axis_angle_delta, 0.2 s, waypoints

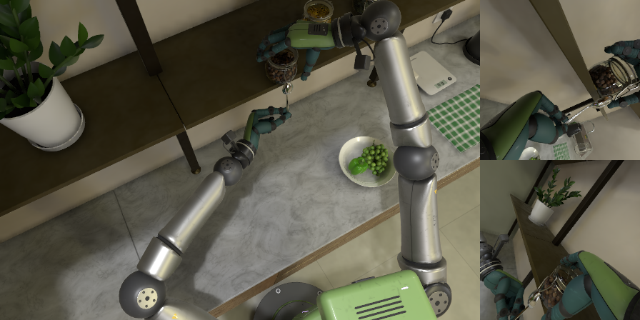R 615 -77 1569, 19 39 -90, 50 75 43, 96, tips 15 -12 123, 21 106 124, 4 106 125, -12 107 121, -28 104 102. L 573 -74 1432, -6 -100 4, -98 7 18, 0, tips 15 -39 124, 24 -51 126, 6 -52 124, -10 -43 56, -22 -42 51. Camera 148 189 2173, 42 -12 -90, -38 -93 -5

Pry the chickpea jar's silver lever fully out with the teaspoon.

right position: 0.0 0.0 0.0; thumb: 0.0 0.0 0.0; index: 0.0 0.0 0.0; ring: 0.0 -0.1 0.0; little: 0.0 0.0 0.0
left position: 0.5 0.0 0.6; rotation: 0.07 -1.00 0.00 2.3; gripper: 0.0; thumb: 0.3 -2.5 -1.1; index: -0.2 0.7 -0.3; middle: -0.1 0.8 -0.4; ring: 0.0 0.0 0.0; little: 0.1 0.1 0.0
